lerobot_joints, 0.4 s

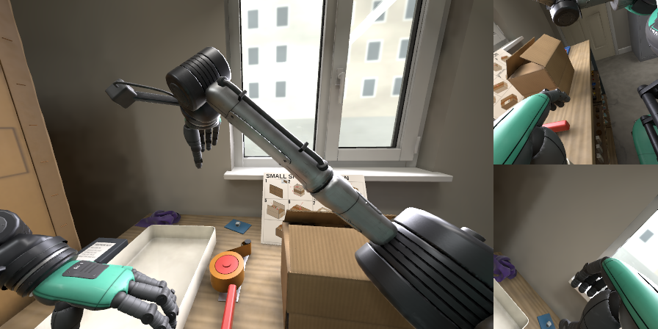R joints 107 -8 -49 75 30 -87 42, 591 172 409, 43 17 -89, 83 32 46, 48, tips 15 15 124, 21 78 125, 4 78 125, -12 79 122, -28 81 109. L joints 63 100 -42 130 141 -65 -41, 341 214 175, -20 -22 -95, -34 93 -14, 96, tips 15 28 114, 21 -122 114, 4 -122 115, -12 -123 111, -28 -118 92. Torso joints 161. Base. Head 6 -1. Camera 204 11 474, 97 10 -22, 10 -99 -2
{"right_j1.pos": 107.0, "right_j2.pos": -8.4, "right_j3.pos": -48.9, "right_j4.pos": 75.1, "right_j5.pos": 30.0, "right_j6.pos": -86.5, "right_j7.pos": 42.0, "right_grip.pos": 50, "right_thumb_x.pos": 15.2, "right_thumb_y.pos": 15.2, "right_thumb_z.pos": 124.3, "right_index_x.pos": 21.3, "right_index_y.pos": 78.4, "right_index_z.pos": 125.4, "right_middle_x.pos": 4.2, "right_middle_y.pos": 78.5, "right_middle_z.pos": 125.0, "right_ring_x.pos": -12.4, "right_ring_y.pos": 78.8, "right_ring_z.pos": 121.7, "right_little_x.pos": -27.9, "right_little_y.pos": 80.7, "right_little_z.pos": 109.2, "left_j1.pos": 63.1, "left_j2.pos": 100.1, "left_j3.pos": -42.0, "left_j4.pos": 130.2, "left_j5.pos": 140.6, "left_j6.pos": -65.3, "left_j7.pos": -41.0, "left_grip.pos": 100, "left_thumb_x.pos": 15.1, "left_thumb_y.pos": 28.1, "left_thumb_z.pos": 113.6, "left_index_x.pos": 21.0, "left_index_y.pos": -122.1, "left_index_z.pos": 114.1, "left_middle_x.pos": 4.1, "left_middle_y.pos": -121.9, "left_middle_z.pos": 115.3, "left_ring_x.pos": -12.5, "left_ring_y.pos": -122.8, "left_ring_z.pos": 110.8, "left_little_x.pos": -28.4, "left_little_y.pos": -117.9, "left_little_z.pos": 91.5, "t1.pos": 161.4, "forward.pos": 0.0, "left.pos": 0.0, "turn_left.pos": 0.0, "pan.pos": 5.9, "tilt.pos": -0.5}

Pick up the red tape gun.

{"right_j1.pos": 106.8, "right_j2.pos": -7.8, "right_j3.pos": -48.7, "right_j4.pos": 75.8, "right_j5.pos": 30.2, "right_j6.pos": -86.7, "right_j7.pos": 42.0, "right_grip.pos": 50, "right_thumb_x.pos": 15.3, "right_thumb_y.pos": 15.5, "right_thumb_z.pos": 124.5, "right_index_x.pos": 21.2, "right_index_y.pos": 78.6, "right_index_z.pos": 125.4, "right_middle_x.pos": 4.2, "right_middle_y.pos": 78.2, "right_middle_z.pos": 125.4, "right_ring_x.pos": -12.4, "right_ring_y.pos": 78.6, "right_ring_z.pos": 121.7, "right_little_x.pos": -27.8, "right_little_y.pos": 81.2, "right_little_z.pos": 109.3, "left_j1.pos": 63.1, "left_j2.pos": 99.6, "left_j3.pos": -41.6, "left_j4.pos": 130.4, "left_j5.pos": 140.1, "left_j6.pos": -65.2, "left_j7.pos": -40.1, "left_grip.pos": 100, "left_thumb_x.pos": 14.9, "left_thumb_y.pos": 28.6, "left_thumb_z.pos": 113.4, "left_index_x.pos": 21.0, "left_index_y.pos": -122.1, "left_index_z.pos": 114.2, "left_middle_x.pos": 4.0, "left_middle_y.pos": -122.0, "left_middle_z.pos": 115.3, "left_ring_x.pos": -12.5, "left_ring_y.pos": -122.6, "left_ring_z.pos": 110.9, "left_little_x.pos": -28.2, "left_little_y.pos": -118.5, "left_little_z.pos": 90.3, "t1.pos": 161.5, "forward.pos": 0.3, "left.pos": 49.0, "turn_left.pos": 0.0, "pan.pos": 5.9, "tilt.pos": -0.5}
